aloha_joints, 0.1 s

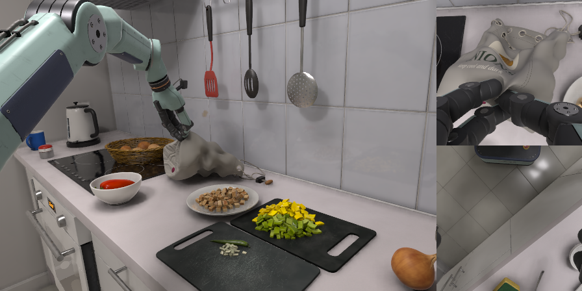R joints -31 33 8 86 -47 89 -71, 530 34 239, 0 0 -100, 0 100 0, 152, tips 0 -92 177, 15 90 178, -15 90 178. L joints 78 31 -12 49 2 65 30, 186 1028 183, 22 41 -88, 78 -62 -9, 0, tips 0 -1 174, 15 -17 176, -15 -6 178. Torso joints 535. Camera 373 46 389, -8 97 -25, 100 6 -6
[1.359, 0.548, -0.209, 0.861, 0.031, 1.127, 0.521, 0.00, 0.000, -0.001, 0.174, 0.015, -0.017, 0.176, -0.015, -0.006, 0.178, -0.538, 0.582, 0.134, 1.494, -0.820, 1.560, -1.235, 1.00, 0.000, -0.092, 0.177, 0.015, 0.090, 0.178, -0.015, 0.090, 0.178, 0.535]

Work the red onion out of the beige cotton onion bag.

[1.369, 0.513, -0.205, 0.920, 0.039, 1.112, 0.505, 0.00, 0.000, -0.023, 0.160, 0.015, 0.000, 0.169, -0.015, 0.015, 0.166, -0.537, 0.580, 0.135, 1.497, -0.820, 1.558, -1.235, 1.00, 0.000, -0.092, 0.177, 0.015, 0.090, 0.178, -0.015, 0.090, 0.178, 0.535]
